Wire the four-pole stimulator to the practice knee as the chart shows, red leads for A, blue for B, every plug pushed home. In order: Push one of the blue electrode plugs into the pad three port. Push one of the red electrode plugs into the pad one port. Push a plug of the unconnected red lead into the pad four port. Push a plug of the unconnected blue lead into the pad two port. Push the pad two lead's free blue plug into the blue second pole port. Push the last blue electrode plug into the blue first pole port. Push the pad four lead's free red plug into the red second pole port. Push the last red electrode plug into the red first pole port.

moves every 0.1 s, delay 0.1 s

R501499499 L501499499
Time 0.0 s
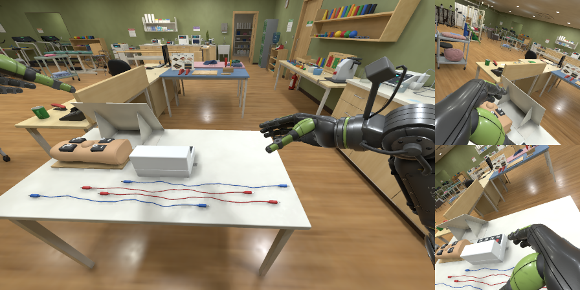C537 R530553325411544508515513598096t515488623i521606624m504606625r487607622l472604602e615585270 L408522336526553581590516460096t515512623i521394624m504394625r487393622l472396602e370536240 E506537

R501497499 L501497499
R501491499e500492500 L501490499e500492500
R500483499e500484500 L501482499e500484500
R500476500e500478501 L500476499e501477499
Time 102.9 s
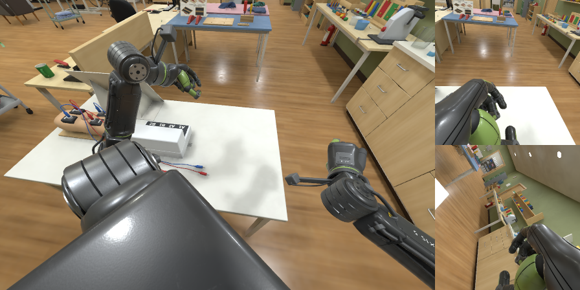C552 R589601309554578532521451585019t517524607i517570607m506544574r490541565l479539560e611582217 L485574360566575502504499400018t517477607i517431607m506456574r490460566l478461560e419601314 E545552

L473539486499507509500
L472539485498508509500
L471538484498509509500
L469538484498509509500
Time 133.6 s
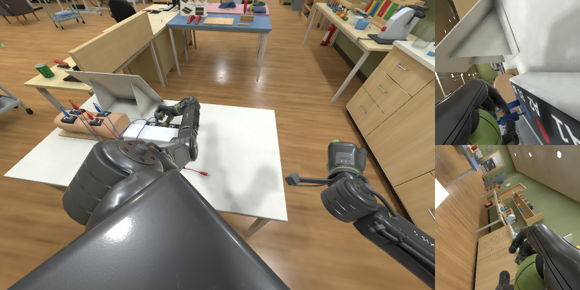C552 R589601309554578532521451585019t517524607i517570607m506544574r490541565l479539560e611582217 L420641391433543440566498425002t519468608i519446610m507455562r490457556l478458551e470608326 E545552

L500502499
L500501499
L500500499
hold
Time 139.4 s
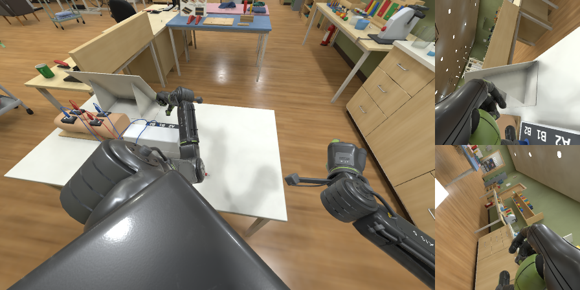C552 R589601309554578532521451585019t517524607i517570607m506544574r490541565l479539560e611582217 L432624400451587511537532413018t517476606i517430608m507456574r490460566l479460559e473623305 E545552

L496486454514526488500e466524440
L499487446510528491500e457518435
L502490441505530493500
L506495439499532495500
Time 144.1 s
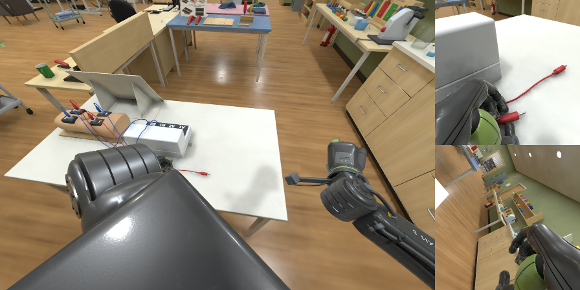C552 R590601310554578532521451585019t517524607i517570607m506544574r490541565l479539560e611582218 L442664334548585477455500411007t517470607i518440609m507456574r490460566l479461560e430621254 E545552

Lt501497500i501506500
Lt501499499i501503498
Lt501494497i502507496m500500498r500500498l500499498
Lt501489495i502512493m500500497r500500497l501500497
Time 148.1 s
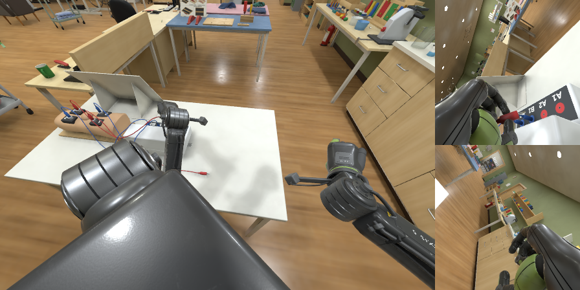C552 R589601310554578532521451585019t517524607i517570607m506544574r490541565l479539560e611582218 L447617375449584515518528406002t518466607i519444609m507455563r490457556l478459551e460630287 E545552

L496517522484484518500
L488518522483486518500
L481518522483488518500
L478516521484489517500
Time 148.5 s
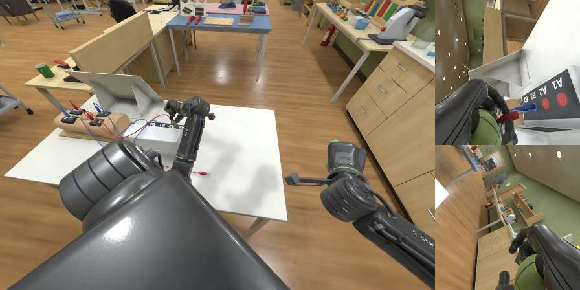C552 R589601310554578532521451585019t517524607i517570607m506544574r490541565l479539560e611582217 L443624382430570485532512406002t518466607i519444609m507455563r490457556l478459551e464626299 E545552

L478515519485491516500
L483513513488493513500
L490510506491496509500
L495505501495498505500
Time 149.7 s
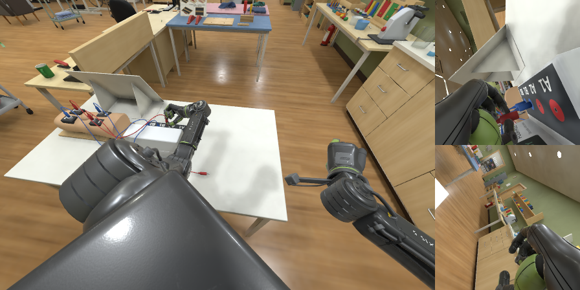C552 R589601309554578532521451585019t517524607i517570607m506544574r490541565l479539560e611582217 L433636389419544461544500410002t518466607i519444609m507455563r490457556l478459551e464619313 E545552

L500509499
L500505499
hold
hold
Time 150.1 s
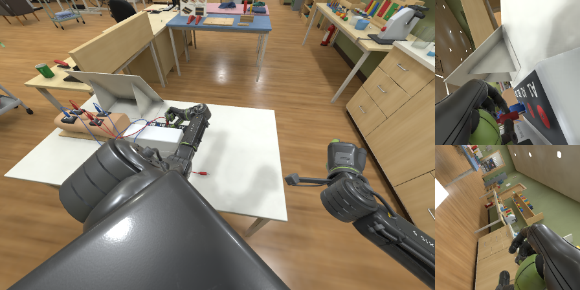C552 R589601309554578532521451585019t517524607i517570607m506544574r490541565l479539560e611582217 L433640389419544461544500410002t518466607i519444609m507455563r490457556l478459551e465619312 E545552

hold
hold
hold
L500498498
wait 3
L500500499
L500501499
L500502499
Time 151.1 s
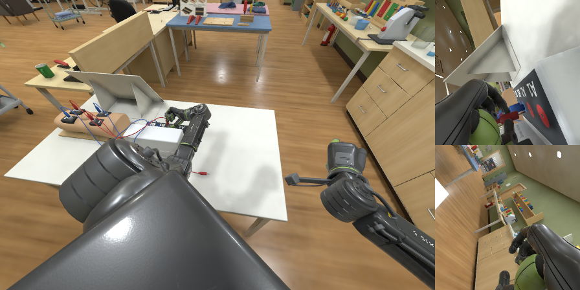C552 R589601309554578532521451585019t517524607i517570607m506544574r490541565l479539560e611582217 L433640389419544461544500410002t518466607i519444609m507455563r490457556l478459551e464620312 E545552

L500503499
L500503499
L500502499
L500501498
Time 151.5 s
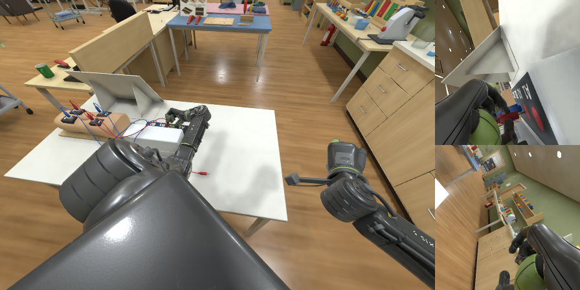C552 R589601309554578532521451585019t517524607i517570607m506544574r490541565l479539560e611582217 L433642389419544461544500410002t518466607i519444609m507455563r490457556l478459551e465620312 E545552

L500501498
hold
hold
hold
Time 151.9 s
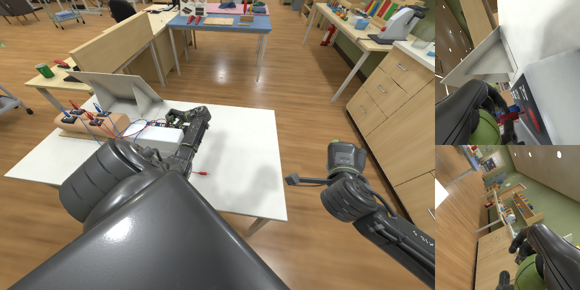C552 R589601309554578532521451585019t517524607i517570607m506544574r490541565l479539560e611582217 L433642389419544461544500410002t517466607i519445609m507455563r490457556l478459551e465620312 E545552

hold
L500500498t503480487i505520485
L500501498t503476484i505523482
L500503498t504476484i506523482
L501504498
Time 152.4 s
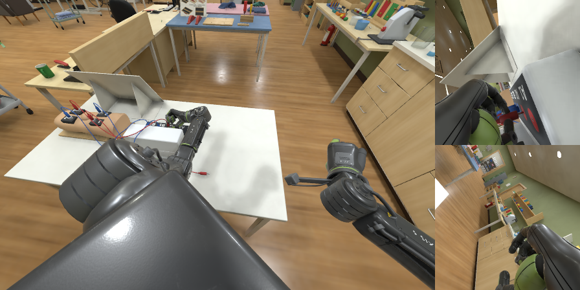C552 R589601310554578532521451585019t517524607i517570607m506544574r490541565l479539560e611582217 L433643389419544461544501410001t517466606i518444609m507455563r490457556l478459551e465620312 E545552

L501505497i506524481
L501505497
L501505497
L501505497
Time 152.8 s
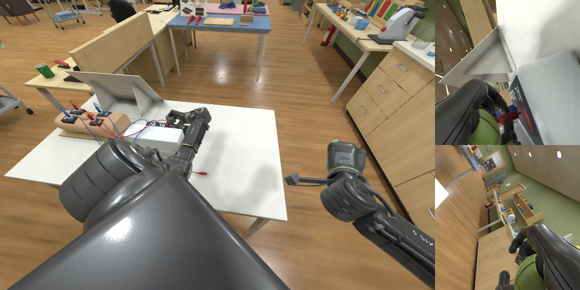C552 R589601310554578532521451585019t517524607i517570607m506544574r490541565l479539560e611582218 L433644389419544461544501410001t517466606i518444609m507455563r490457556l478459551e465620312 E545552

hold
hold
L501505498
hold
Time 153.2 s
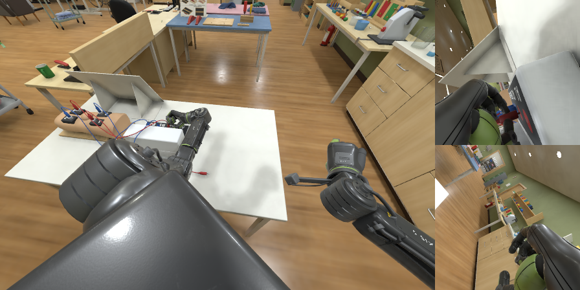C552 R589601310554578532521451585019t517524607i517570607m506544574r490541565l479539560e611582218 L433644389419544461544501410001t517465606i518444609m507455563r490457556l478459551e465620312 E545552

L502506497
L502507497
L502508497
hold
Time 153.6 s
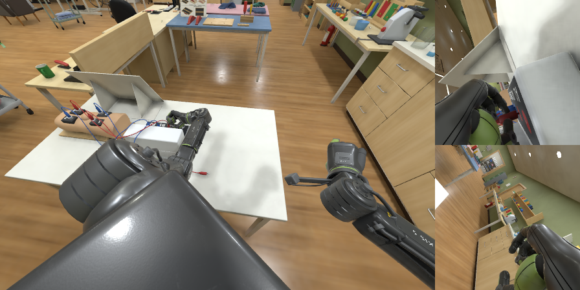C552 R589601310554578532521451585019t517524607i517570607m506544574r490541565l479539560e611582218 L434645390419544461544502410001t517465606i518444609m507455563r490457556l478459551e465620313 E545552

hold
hold
L502504496
hold
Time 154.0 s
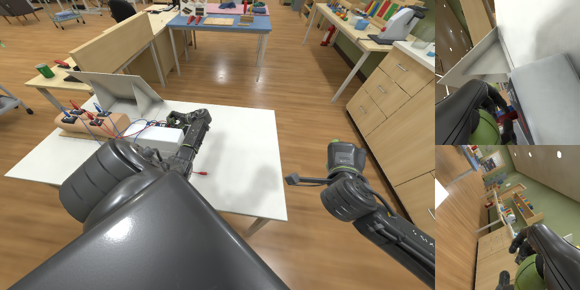C552 R589601310554578532521451585019t517524607i517570607m506544574r490541565l479539560e611582218 L434646389419544461544501410001t517465606i518444609m507455563r490457556l478459551e465620312 E545552

L501503497
L500500498
L499497500
L499496500
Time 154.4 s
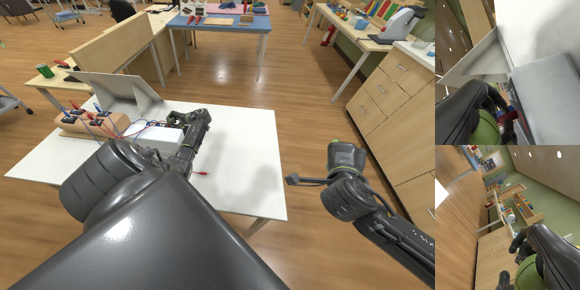C552 R589601310554578532521451585019t517524607i517570607m506544574r490541565l479539560e611582217 L433645389419544461544500410001t518465606i518444609m507455563r490457556l478459551e465620312 E545552

hold
L501499499
L501502498
L501503498
L502505498
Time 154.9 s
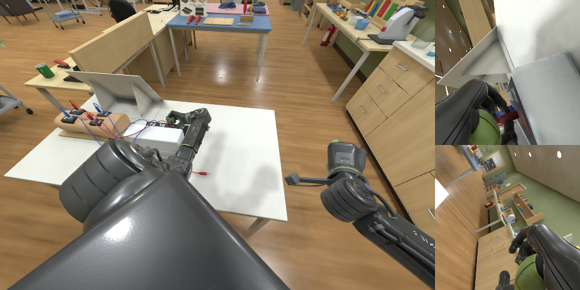C552 R589601309554578532521451585019t517524607i517570607m506544574r490541565l479539560e611582217 L433645389419544461544501410001t518465606i518444609m507455563r490457556l478459551e465620312 E545552

hold
hold
L501503498t503482489i505519486
L501501498t501493497i502508496
L501500498t500501500i500499500
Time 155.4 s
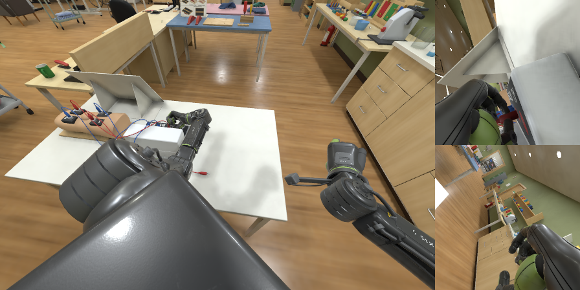C552 R589601310554578532521451585019t517524607i517570607m506544574r490541565l479539560e611582218 L434645389419544461544501410001t517465606i518444609m507455563r490457556l478459551e465620312 E545552

L501498498t500504501i500497500
L502497498t500505500i499495499
L503494499t499513499i498485498m500501505r500502504l500501502
L507488501t499509499i498487498m500502507r500501503l500502505
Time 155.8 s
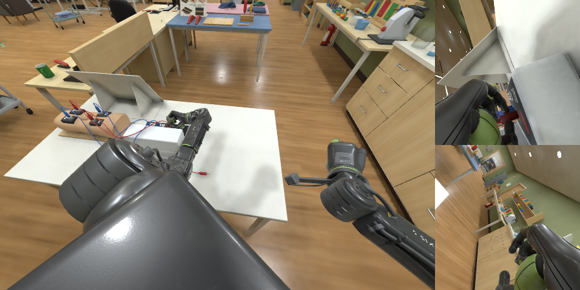C552 R589601309554578532521451585019t517524607i517570607m506544574r490541565l479539560e611582217 L434645389419544461544500410008t517470607i518439609m507455563r490457556l478459551e465620312 E545552

L511484503501501500500t500504500i499492499m500502507r500502507l500501504
L516483503506505497500i500499500m499500506r500501504
L521484501511510493500i500501500m499500504r500500504l501500502
L531488497515515490500i500501500m500500503r500500502
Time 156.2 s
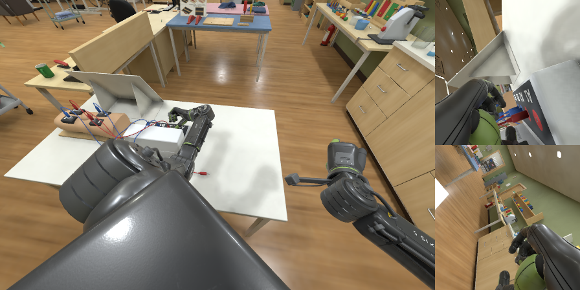C552 R589601309554578532521451585019t517524607i517570607m506544574r490541565l479539560e611582217 L440639391419548468539504408019t517477607i517429608m506457572r490459562l478460556e467621309 E545552

L540493495517519489500i500501500m500500502r500500502
L544497493517522488500r500500502l500500502e491515466
L544500491516523487500r500500502e477512469
L542501486514524486500r500501501e472509468
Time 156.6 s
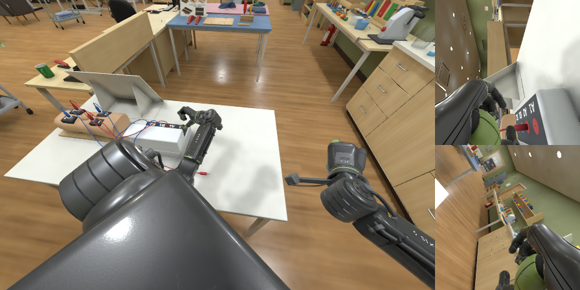C552 R589601309554578532521451585019t517524607i517570607m506544574r490541565l479539560e611582217 L457637391425565506513523404018t517476607i517430608m506457574r490459565l478460558e462627295 E545552

L539501482511525485500r500501501e474507465
L535500476506525482500l501501501e467503467
L529499470502524481500e461499469
L520498463497522479500e461496469
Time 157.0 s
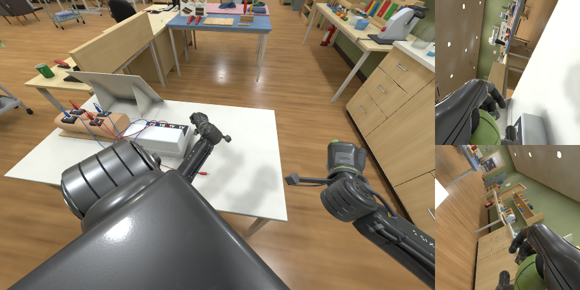C552 R589601310554578532521451585019t517524607i517570607m506544574r490541565l479539560e611582218 L475638383451578539485536408018t517476607i517430608m506457574r490460566l479461559e448629281 E545552

L511499457491518477500e461492468
L503500454487513476500
L497502453485509476500
L491505453483505476500e460480468
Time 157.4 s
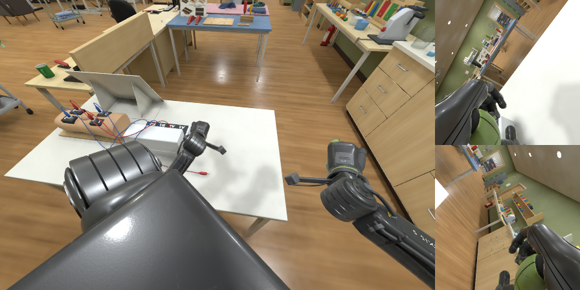C552 R589601310554578532521451585019t517524607i517570607m506544574r490541565l479539560e611582218 L481639365490593535474532409018t517476607i517430608m506457574r490460566l479461560e433625267 E545552

L488508453483502476500e460475465
L485511453483500477500e465471460
L484514454483498477500e462463461
L485518458484496478500e467461465
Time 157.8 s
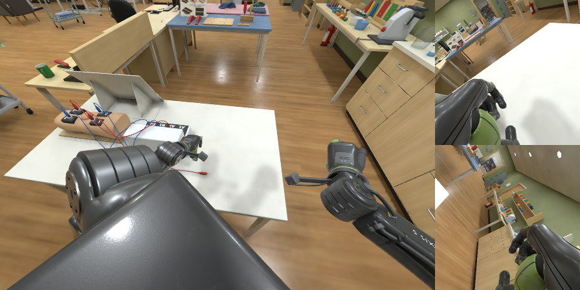C552 R590601310554578532521451585019t517524607i517570607m506544574r490541565l479539560e611582218 L479642347520597514479518404018t517476607i517430608m506457574r490460566l479461560e421616255 E545552

L488520465486495480500e478467471
L492519476489495483500
L497515487492496488500
L500509494496498494500
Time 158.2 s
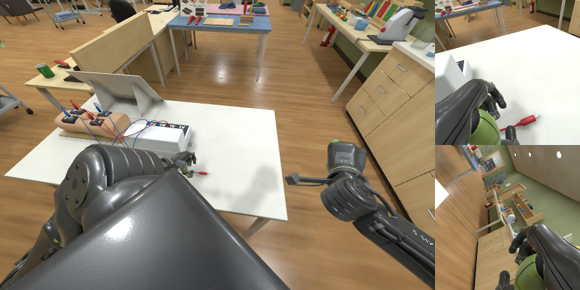C552 R590601310554578532521451585019t517524607i517570607m506544574r490541565l479539560e611582218 L475651331550587496489502401018t517476607i517430608m506457574r490460566l479461560e410602242 E545552

hold
hold
hold
hold
L500499500
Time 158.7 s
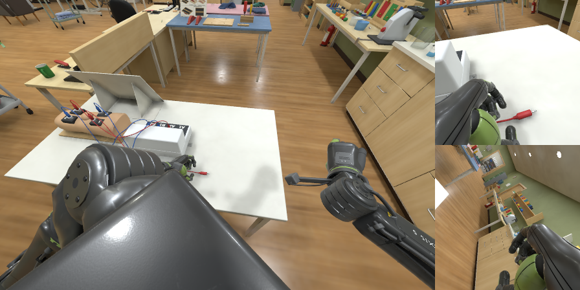C552 R590601310554578532521451585019t517524607i517570607m506544574r490541565l479539560e611582218 L475653330553585495490500400018t517476607i517430608m506457574r490460566l479461560e410601242 E545552

hold
L500500500
hold
L501499500
hold
L501500500
L507505502
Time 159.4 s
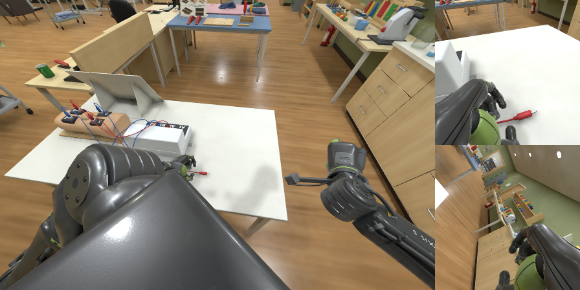C552 R589601310554578532521451585019t517524607i517570607m506544574r490541565l479539560e611582218 L475653330552585495490500400018t517476607i517430608m506457574r490460566l479461560e410602242 E545552

L513511504
L517515505
L518516506e510515511
L515515503e503508512
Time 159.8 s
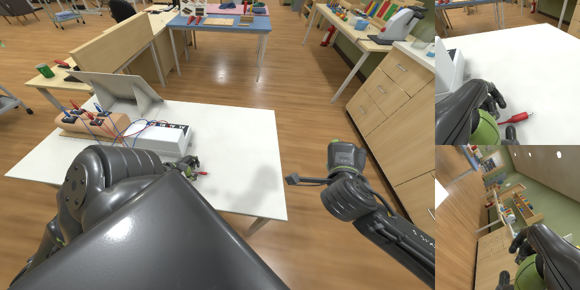C552 R590601310554578532521451585019t517524607i517570607m506544574r490541565l479539560e611582218 L479657332553585495490500400018t517476607i517430608m506457574r490460566l479461560e414607244 E545552

L510513500e498503510
L506511499e497501507
L503508499e498500505
L501504499
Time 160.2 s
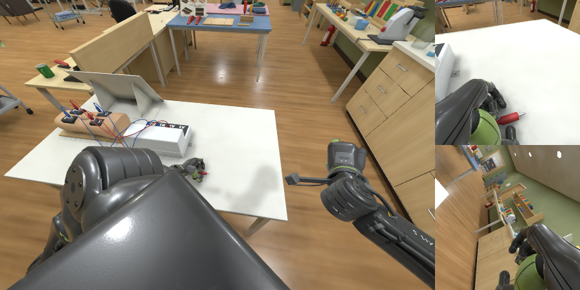C552 R589601310554578532521451585019t517524607i517570607m506544574r490541565l479539560e611582218 L484663333552585495490500400018t517476607i517430608m506457574r490460566l479461560e414609248 E545552

hold
hold
Lt499500500
L500502498t500495500i501505500
L500501497
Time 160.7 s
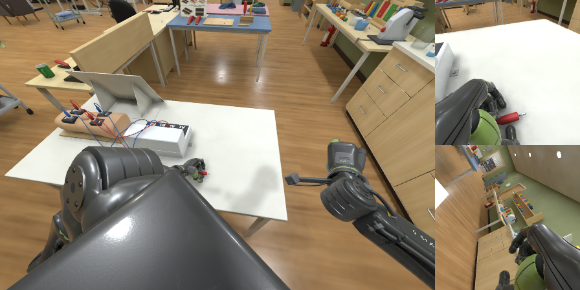C552 R589601310554578532521451585019t517524607i517570607m506544574r490541565l479539560e611582218 L484664333553585495490500400017t517476606i517431607m506457574r490460566l479461560e414609249 E545552

L500499496
Li500505500
Lt500499500
Lt500498500i500505500
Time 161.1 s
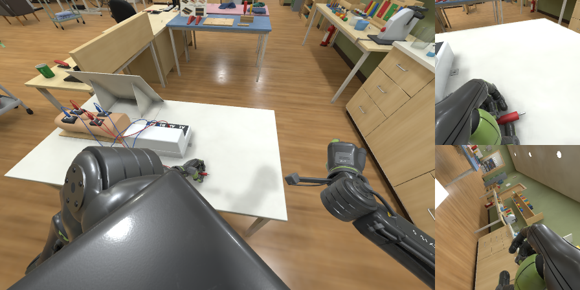C552 R589601310554578532521451585019t517524607i517570607m506544574r490541565l479539560e611582218 L484664332552585495490500400010t518471606i518436608m506457574r490460566l479461560e414609248 E545552

Lt500497500i501505500
Lt500496500
L500499499t500496500i501505500
Li500505500
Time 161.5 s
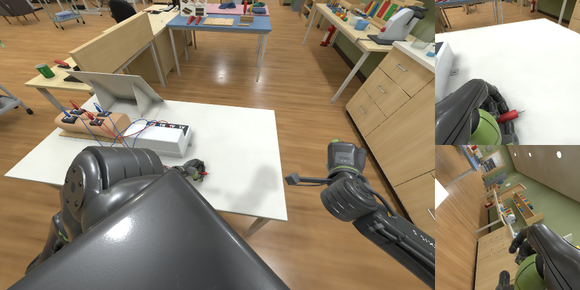C552 R589601310554578532521451585019t517524607i517570607m506544574r490541565l479539560e611582218 L484664332552585495490500400004t518468607i519442608m506457574r490460566l479461560e414609248 E545552

Lt500499499i500502499
Lt501494497i501507496m500500497r500500497l500499498
Lt501489495i502511494l501500497
Lt501492496i502508496m500500497r500500497l501500497
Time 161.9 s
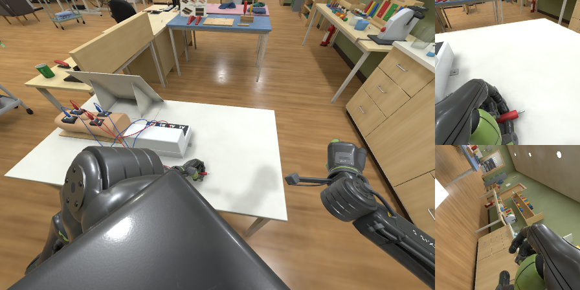C552 R589601310554578532521451585019t517524607i517570607m506544574r490541565l479539560e611582218 L484664332552585495490500400002t518467606i519443608m506457573r490460565l479461558e414609248 E545552

Lt500495498i501505498m500500497r500500497l501500497
Lm500500497r500500497
Lm500500497r500500497l500500498
Lt501494497i501506496m500500497r500500497l500500498
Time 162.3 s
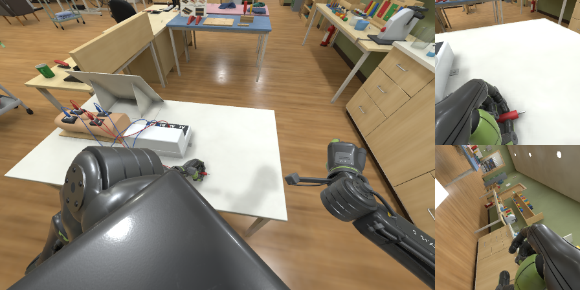C552 R589601310554578532521451585019t517524607i517570607m506544574r490541565l479539560e611582218 L484664332552585495490500400002t517466606i519443608m506457569r490460561l479461555e414609248 E545552

L500497499t501492496i501508495m500500497l500500498
L500495499m500500497r500499497l500499498
L500491500m500500497
L499488499500500501500m500499498l500499499
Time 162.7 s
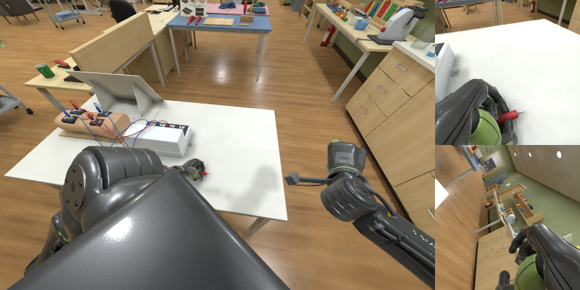C552 R589601310554578532521451585019t517524607i517570607m506544574r490541565l479539560e611582218 L484663332552585495490500400001t518466606i518443608m506456565r490460558l479460553e414608248 E545552

L492491496498499506500
L484494494497497513500m500499499r499499499l500499499e500498496
L476495493498495520500e499498496
L471493494499494525500t501492496i502509495r500499499l500499499e498498499
